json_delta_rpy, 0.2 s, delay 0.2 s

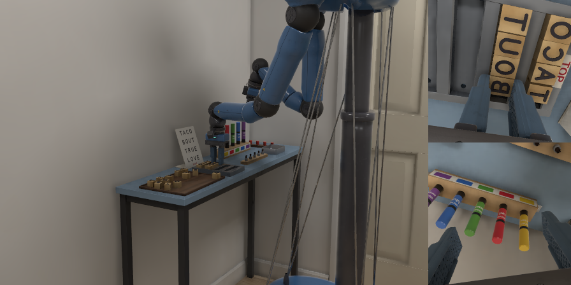R 372 -357 224, 29 -14 -95, -13 97 -19, 94. L 455 -103 34, 0 0 -100, 96 -28 0, 25. Base. Camera -67 2035 531, 24 -95 -18, -97 -24 0

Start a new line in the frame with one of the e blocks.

{"left": {"grip": 0.42}}
